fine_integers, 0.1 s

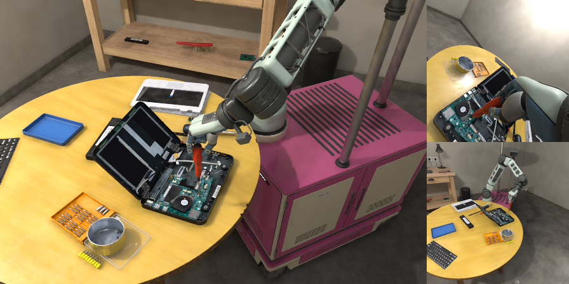R 682 291 957, 4 -12 -99, 82 -56 10, 3, tips 14 33 104, 16 62 108, 5 34 54, -8 32 49, -18 32 45. Camera 917 862 1523, -32 -68 -66, -91 42 0
68240,29074,95666,26754,13992,-256,282,1367,3259,10402,1597,6175,10786,491,3428,5391,-809,3179,4944,-1760,3201,4544

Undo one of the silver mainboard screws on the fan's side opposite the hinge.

68238,29167,95455,26747,14002,-255,0,1480,4480,9948,1622,4766,10547,491,3429,5387,-831,3166,4973,-1715,3205,4541
